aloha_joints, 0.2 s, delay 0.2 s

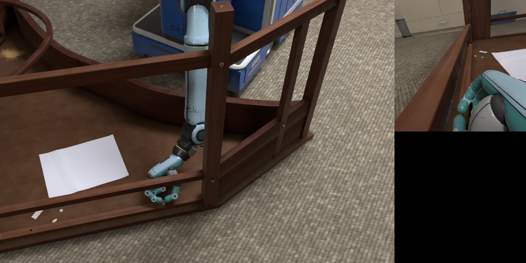R joints -31 104 29 23 62 -39 29, 976 314 52, 54 40 -74, 59 -80 0, 0, tips 20 42 129, 22 66 130, 8 53 75, -12 51 67, -26 50 60. Camera 1666 824 1287, -60 -34 -72, -51 86 2
[-0.544, 1.814, 0.498, 0.401, 1.088, -0.672, 0.506, 0.00, 0.020, 0.042, 0.129, 0.022, 0.066, 0.130, 0.008, 0.053, 0.075, -0.012, 0.051, 0.067, -0.026, 0.050, 0.060]

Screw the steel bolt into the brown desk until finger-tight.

[-0.393, 1.741, 0.737, 0.216, 0.244, -0.500, 0.856, 0.04, 0.020, 0.039, 0.129, 0.021, 0.071, 0.130, 0.008, 0.052, 0.079, -0.012, 0.049, 0.070, -0.026, 0.049, 0.062]
